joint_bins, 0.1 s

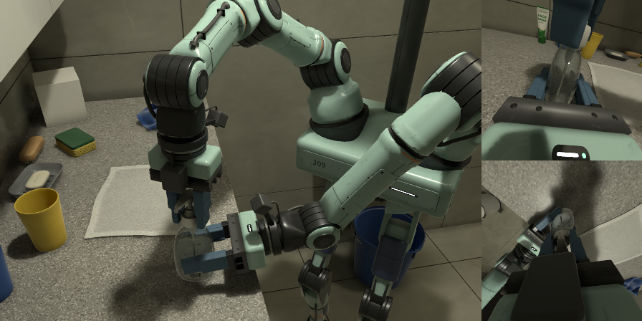R joints -5 48 13 52 -30 82 3, 543 -138 993, 0 0 -100, 25 -97 0, 31. L joints -11 60 6 97 143 49 -7, 549 -145 913, 66 -74 -14, -74 -67 0, 50. Torso joints 337. Camera 904 206 1419, -69 -47 -55, -56 83 -1

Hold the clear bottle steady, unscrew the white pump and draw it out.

131 130 135 126 123 131 88 0 128 128 128 128 128 128 128 122 128
